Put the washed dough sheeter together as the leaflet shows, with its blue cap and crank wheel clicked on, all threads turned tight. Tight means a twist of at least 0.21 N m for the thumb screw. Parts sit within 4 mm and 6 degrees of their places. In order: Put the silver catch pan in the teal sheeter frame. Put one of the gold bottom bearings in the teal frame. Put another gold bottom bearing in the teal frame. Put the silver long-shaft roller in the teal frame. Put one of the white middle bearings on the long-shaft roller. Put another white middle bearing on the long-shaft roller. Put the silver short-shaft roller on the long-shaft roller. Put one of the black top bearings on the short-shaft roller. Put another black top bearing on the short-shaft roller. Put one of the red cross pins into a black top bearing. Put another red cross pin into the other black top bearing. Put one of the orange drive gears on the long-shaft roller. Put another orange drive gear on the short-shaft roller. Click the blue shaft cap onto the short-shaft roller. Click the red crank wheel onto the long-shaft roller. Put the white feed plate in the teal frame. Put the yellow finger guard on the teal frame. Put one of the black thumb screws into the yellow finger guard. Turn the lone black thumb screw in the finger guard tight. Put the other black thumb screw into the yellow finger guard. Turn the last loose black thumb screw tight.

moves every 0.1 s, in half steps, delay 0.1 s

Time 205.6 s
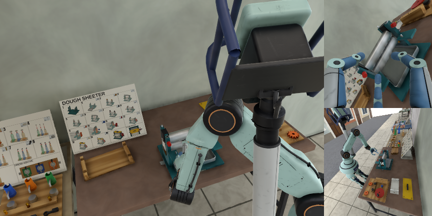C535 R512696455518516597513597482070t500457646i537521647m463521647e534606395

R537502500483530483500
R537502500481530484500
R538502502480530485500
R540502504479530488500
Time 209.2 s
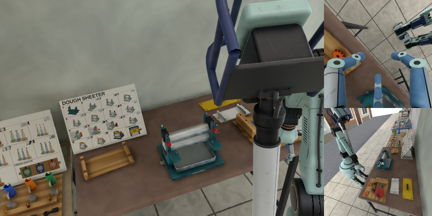C535 R614713459504600505423506437070t500457646i537521647m463521647e597583402

hold
B503498500
B512492501
B525484503
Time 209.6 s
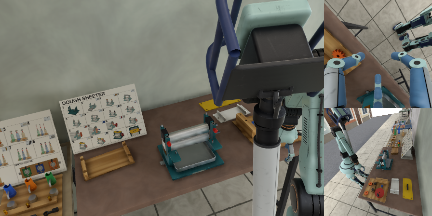C535 R614712460504600505423507437070t500457646i537521647m463521647e597583403

R503504508498500501500 B537477504
B545472504
B548470504
B547471504
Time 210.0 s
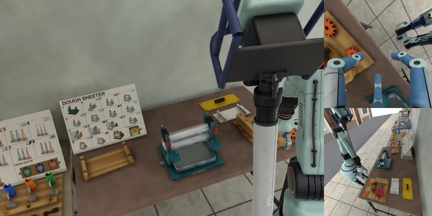C535 R618713480504600505424506436070t500457646i537521647m463521647e601583420

B542474504
B532480503
B520488502
B507496501
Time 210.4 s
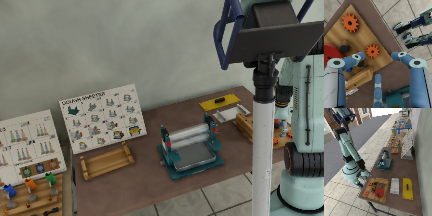C535 R622713500503600505424506435070t500457646i537521647m463521647e606583441

R497496492
hold
hold
hold
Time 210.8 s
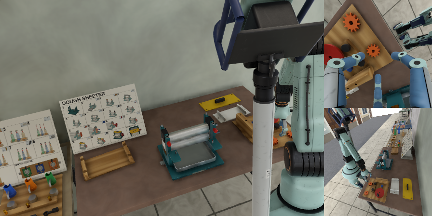C535 R622713499504600505424506435070t500457646i537521647m463521647e606583442

hold
hold
R500504500
R504532502
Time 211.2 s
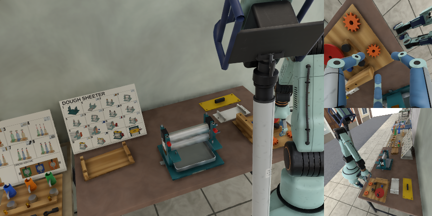C535 R622713499504600505424506435070t500457646i537521647m463521647e606583442

R508558504
R508550504
R506528501
hold
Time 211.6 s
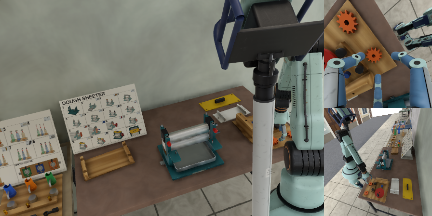C535 R623722500503600505424506435070t500457646i537521647m463521647e608587450

hold
R500500500
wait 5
R498500501
hold
hold
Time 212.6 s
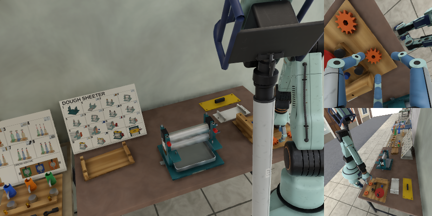C535 R623723500504600505424506435070t500457646i537521647m463521647e608587452

hold
Rt500498500i488493501
Ri488494501
Ri488493501
Ri487493499
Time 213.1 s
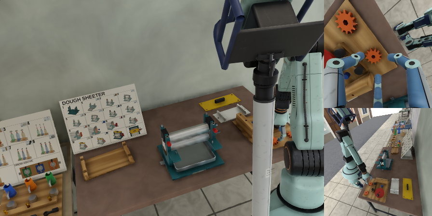C535 R623723500504600505424506435064t500456646i528516648m463521647e608587452

hold
hold
hold
hold
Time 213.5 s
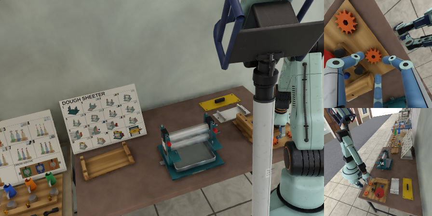C535 R623723500504600505424506435056t500455646i517510647m463521647e608587452

hold
R500516500
R500534500
R501540502
R501538502
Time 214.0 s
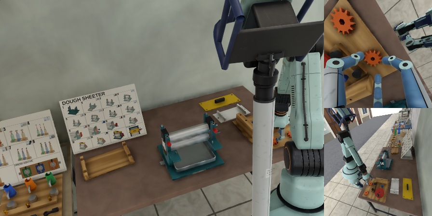C535 R623728500503600505424506435056t500455646i517510647m463521647e609589455

R501536502
R501534502502498499500
R501528502
R502522499
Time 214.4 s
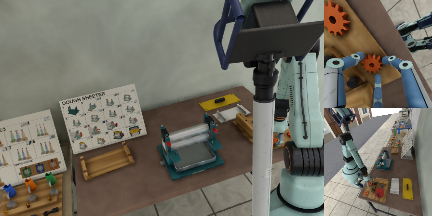C535 R624735501504600505425506434056t500455646i517510647m463521647e610594462

R500512500
hold
R500502500
Ri499500500m500501500
Rt500505500i496498500m504498500
hold
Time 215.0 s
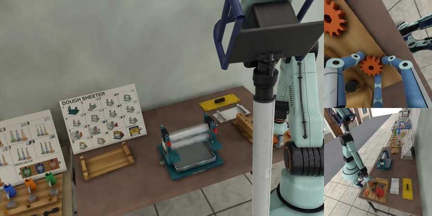C535 R624737501504600505425506434055t500455646i517510647m463521646e610595464

Rt500505500i496498500m504498500
Rt500505500i496498500m504498500
Rt500505500i496498500m504498500
Rt500505500i496497500m504498500
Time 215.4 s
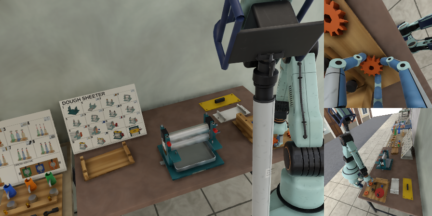C535 R624738501504600506425506434046t500461646i512507647m465520646e610595464

Rt500499500i500499500m504498500
Rt500501500i498499499m501499500
Rt500508498i491494495m509495498
Rt500516495i483490489m517490494
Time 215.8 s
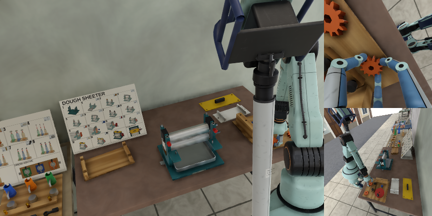C535 R624737501504600505425506434042t500463647i511506647m467519647e610595464

Rt500519494i479487485m523487491
hold
Ri481488487
Ri482488487m520489492
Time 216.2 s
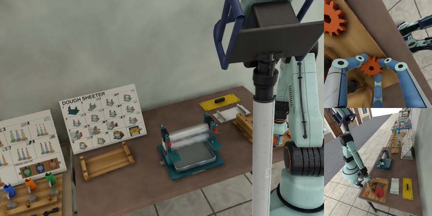C535 R624738501504600505425506434037t500466646i508505645m470517646e610595464

Rm520489493
R500496500
R500476500
R498454501498502501500
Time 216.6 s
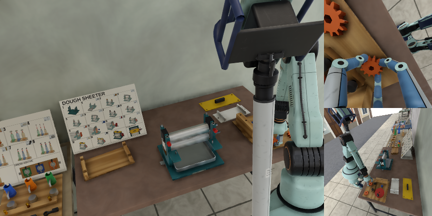C535 R624737501504600505425506434037t500466646i508505646m469517646e610595464

R493432500495506503500
R485420503490510507500
R477430506484516512500
R473450510478522514500
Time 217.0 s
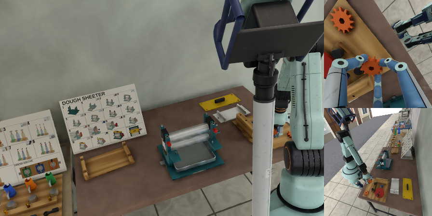C535 R621722501500600501421501439037t500466646i508505646m469517646e609588453

R468464511474524516500
R465470510476522517500
R467476509477522519500
R470480509477522519500
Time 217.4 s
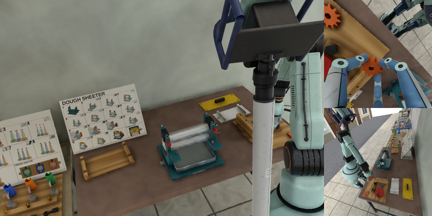C535 R614714502487598484413482454037t500466646i508505646m469517646e608589454

R470482509477522519500
R467484509477522519500i483487487
R467486509477520519500
R469488508478520521500
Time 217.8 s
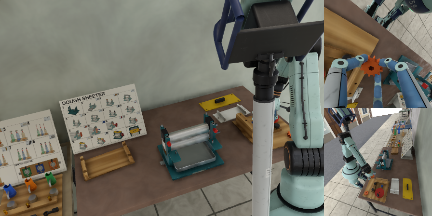C535 R606710504471591471411463474037t500466646i508505646m469517646e610592460

R469490508476520522500
R469490508476520522500
R469492508479520522500
R469492508479520522500
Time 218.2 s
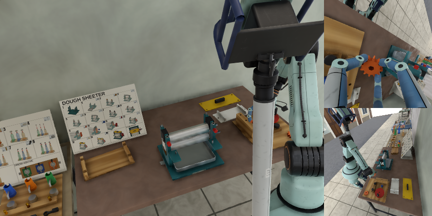C535 R600707505455581463415449492037t500466646i508505646m469517646e612597467

R469494508477518524500
R469496508479518525500
R469498508479518525500
R467498506479516525500
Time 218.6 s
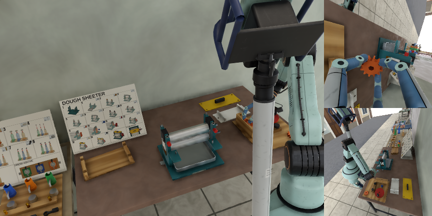C535 R591705507434563458427434516037t500466646i508505646m469517646e615603473

R467500506480516527500
R466502507480516527500
R466504507480516527500
R465504506481514528500
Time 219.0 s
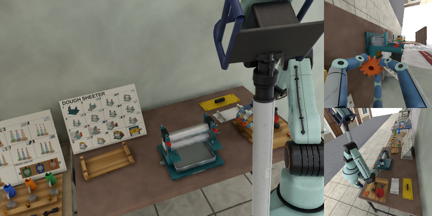C535 R583705508419542458444425535037t500466646i508505646m469517646e617611480

R465508506482514530500
R466512504483512527500
R469522505484512526500
R472530505487510524500t500518494i484487488
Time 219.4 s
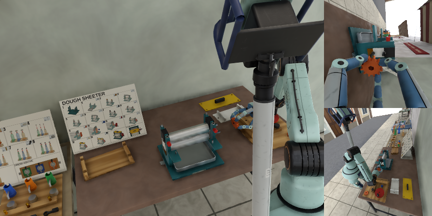C535 R576706509410521462461421548037t500466646i508505646m469517646e618621487

R481526504492506516500
R490514503494504509500
R497504500498502504500
R499500498
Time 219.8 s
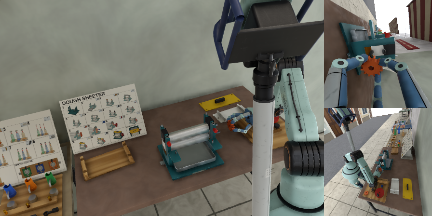C535 R572710510406507465474421555037t500466646i509505646m470517646e618630492

hold
hold
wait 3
R487508495
R472516488501502502500
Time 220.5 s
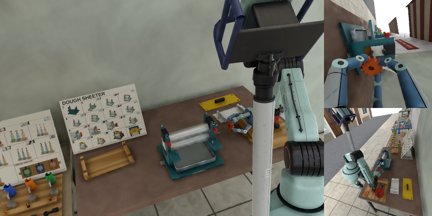C535 R571710510406506466475421555037t500466646i509505646m470517646e618630492

R465518486501504502500
R466518487503504500500
R469514488
R470508489
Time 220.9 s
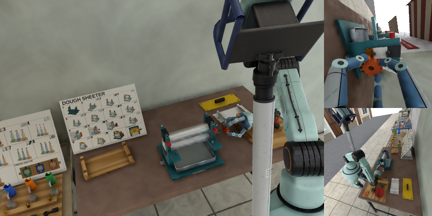C535 R564714507405506468477420555037t500466646i509505646m470517646e614631493

R474502491
R480500492
R483500493
R484500494
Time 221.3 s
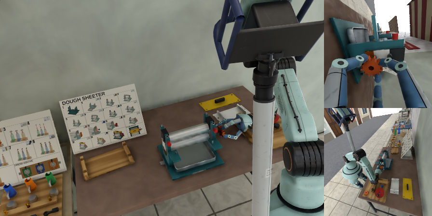C535 R559715506405506468477420555037t500466646i509505646m470517646e611631493

R489500495
hold
hold
R506500501
R513500505498500501500
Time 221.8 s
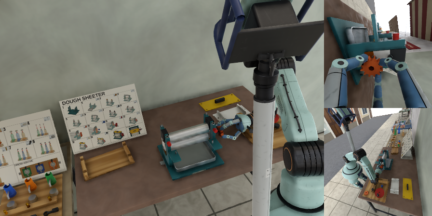C535 R557715505405506468477420555037t500466646i509505646m470517646e610631493

R515500507489500498500
R510500507481500494500
R503498505474500491500
R499498506469500491500
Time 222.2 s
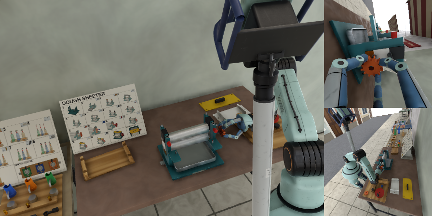C535 R560715506405505468475424560037t500466646i509505646m470517646e611632493

R499498506467500489500i484486489m519488493
R498500504471500491500
R493500500482500496500
R488500497
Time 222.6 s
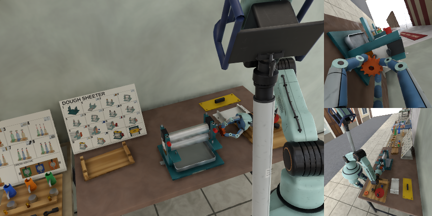C535 R560715507406505467470442576037t500466646i509505646m470517646e611632493

R485500496
R485500496
R490500497
hold
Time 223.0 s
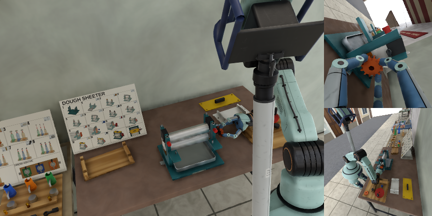C535 R557714507406504467470444578037t500466646i510505646m471517646e609632493

hold
R506500501
R515500504503500500500
R516500501512500503500
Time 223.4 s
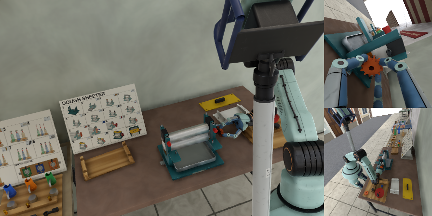C535 R558714507406505467470444577037t500466646i510505647m471517646e610632493

R512502499526500509500
R505502497533500511500
R502502496535500512500
R502502496535500512500
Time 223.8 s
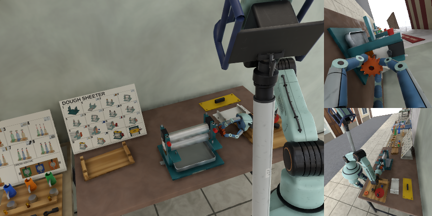C535 R560715507406505467473431567037t500466646i510505647m471517646e611632493

R504502495535500512500
R503502493535500512500i483487487m517487493
R501502494534500510500
R501504494535500512500
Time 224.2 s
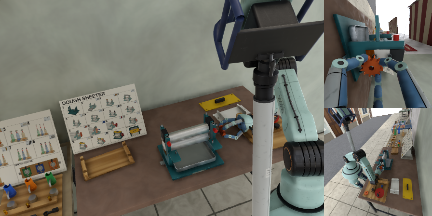C535 R560715506405505469480413546037t500466646i510505647m470517646e612632493

R501504494533500511500
R494502495519500506500
R487500495508500501500
R484500494
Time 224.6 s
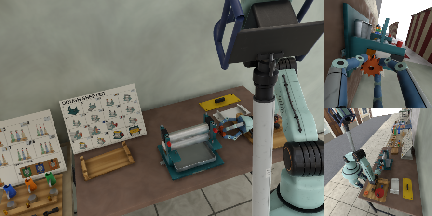C535 R560716505405505470487404526037t500465646i509505646m470516646e612632493

R487500495
hold
R496500498
hold
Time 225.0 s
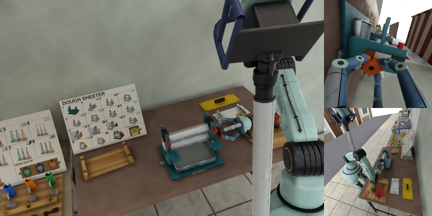C535 R558716504405505470487404525037t500466646i509505646m470517646e610631493

hold
R492500496t501518494m517489494
R483500493
R480500492
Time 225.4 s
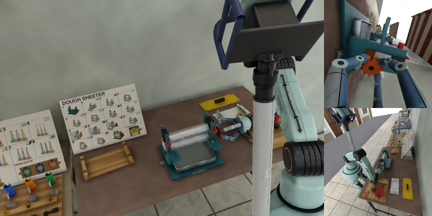C535 R557716504405505470487404525037t500466646i509505646m470517646e610631493

R479500491
R477500492
R477500492
R480500492
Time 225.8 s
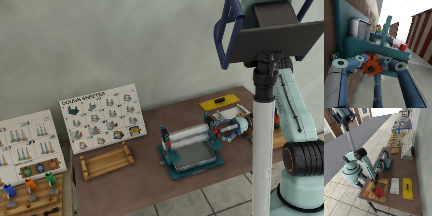C535 R552716502405505470487404525037t500466646i508505646m469517646e607630493

R483500493
R488500494
hold
hold
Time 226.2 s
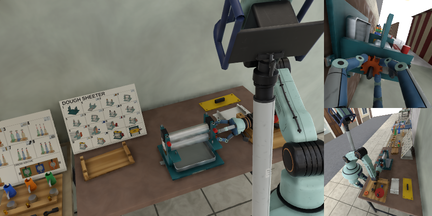C535 R549716501405505470487404525037t500466646i508505646m469517646e605630492

Rt500496500i500499498m497502500
Rt500488500i505503500m492505500
Rt500488500m492505500
Rt500489500i505503500m491505500
